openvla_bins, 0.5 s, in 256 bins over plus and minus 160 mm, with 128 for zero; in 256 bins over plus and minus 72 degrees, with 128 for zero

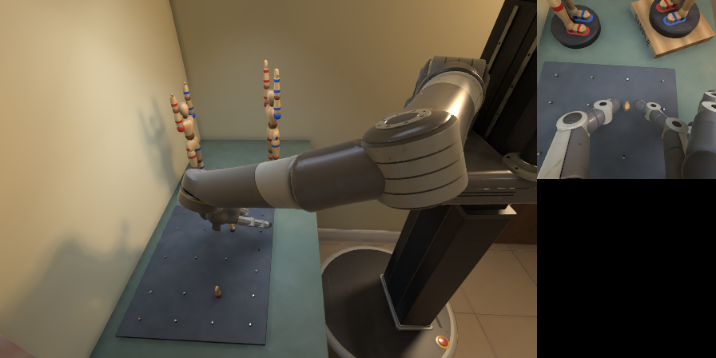R -121 108 832, 6 30 95, 100 1 -7, 21, tips 0 -23 176, 30 123 159, 0 21 178, -30 119 162. Base. Camera 692, -4 -77 -63

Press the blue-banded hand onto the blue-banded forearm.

129 136 133 128 129 129 35 128 128 128 128 128 128 128 128 128 128 128 128 128 128 128
